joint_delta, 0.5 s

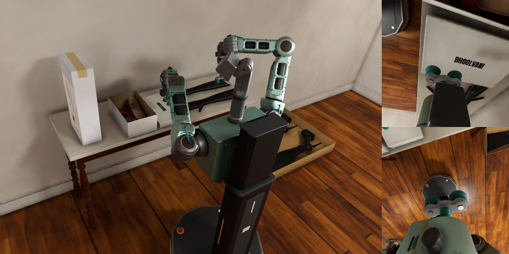R joints 160 27 55 111 74 -57 -17, 410 -192 1111, 0 0 -100, 0 -100 0, 40. L joints 115 -21 13 48 8 -65 107, 675 -10 863, 0 0 -100, 100 1 0, 40. Torso joints 554. Camera -766 832 1942, 65 -47 -60, -54 -84 8

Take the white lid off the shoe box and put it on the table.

L718544539775421559563500
